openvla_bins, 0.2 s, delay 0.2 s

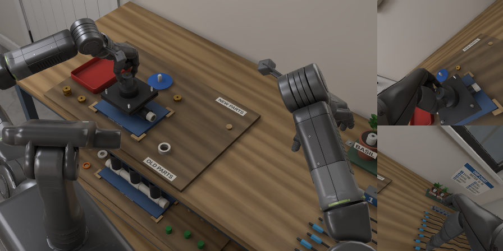R 265 15 994, 0 69 72, 77 -46 44, 96, tips 15 -12 123, 21 106 124, 4 106 125, -13 107 122, -28 104 102. L -178 -143 1392, 1 69 72, -65 55 -52, 14, tips 15 -26 125, 15 -66 126, 6 -44 73, -10 -40 65, -21 -39 58. Base. Camera 1061, 0 -69 -72

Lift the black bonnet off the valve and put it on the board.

128 128 128 128 128 128 255 128 128 128 128 128 128 128 128 128 128 128 128 128 128 128 128 121 121 128 128 128 0 129 127 128 129 129 127 128 128 126 128 128 127 128 127 127 128 128 128
